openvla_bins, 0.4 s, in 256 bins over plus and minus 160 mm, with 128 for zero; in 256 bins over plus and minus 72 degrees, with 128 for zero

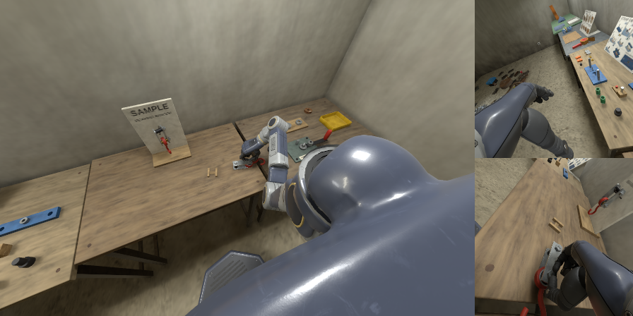R 60 12 818, 0 61 79, -99 8 -7, 2, tips 18 34 106, 19 57 107, 7 44 74, -10 41 66, -22 39 59. L -569 264 166, -21 46 86, 82 -40 42, 96, tips 15 12 123, 21 -106 124, 4 -106 125, -13 -107 122, -28 -104 102. Base. Head -36 53. Camera 1523, 0 -61 -80

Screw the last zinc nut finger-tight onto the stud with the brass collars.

128 130 129 128 125 124 1 130 139 121 131 115 121 128 128 126 128 128 126 128 128 125 128 128 128 128 128 128 255 128 128 128 128 128 128 128 128 128 128 128 128 128 128 128 128 128 128 128 128
